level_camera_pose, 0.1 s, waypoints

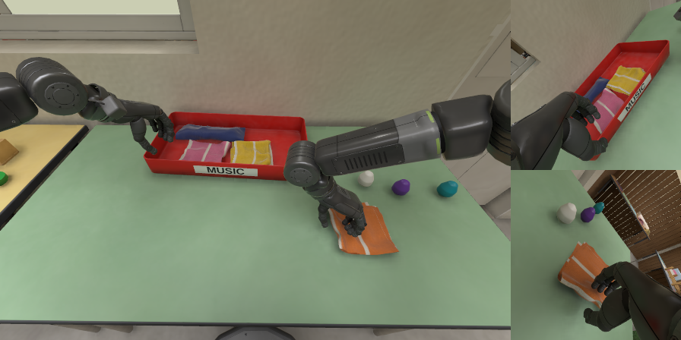R 206 482 261, 4 98 -21, 100 -4 -1, 38, tips 15 20 124, 21 73 125, 4 73 125, -12 74 122, -28 76 109. L -239 339 406, 8 100 1, -47 5 -88, 35, tips 15 -22 124, 21 -72 125, 4 -72 125, -13 -73 122, -27 -75 109. Base. Head 0 40. Camera 516, 0 73 68, 100 0 0
R552621315504598479600496499038t500500500i500500500m500500500r500500500l500500500 L440585352508600501453505412035t500500500i500500500m500500500r500500500l500500500 B500500500 E500500

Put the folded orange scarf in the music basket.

R552623315504598479600496499037r500501500l500501500 B501500500 E504500
